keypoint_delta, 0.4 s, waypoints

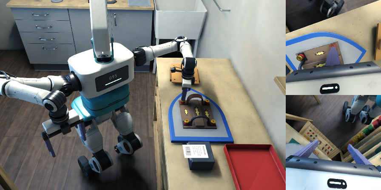R -295 825 600, 0 100 0, 79 0 61, 128. L 271 958 1058, 0 100 0, 14 0 99, 0. Base. Camera 1829, 2 66 75, 100 -2 0

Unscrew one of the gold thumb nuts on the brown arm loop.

R500500500 L501502499478501498520501503 B500500500
